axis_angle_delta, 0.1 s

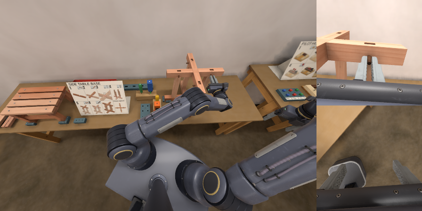R 483 -486 311, 0 0 -100, -21 -98 0, 98. L 684 -105 321, 90 43 0, 43 -90 0, 9. Base. Camera 36 24 856, 47 20 -86, 40 -92 0

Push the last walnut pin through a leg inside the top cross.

right position: 0.0 0.0 0.0; rotation: -0.68 0.74 -0.01 0.1
left position: 0.5 0.3 0.0; rotation: -0.20 -0.58 -0.79 0.1; gripper: 0.0
base: 0.0 0.0 0.0
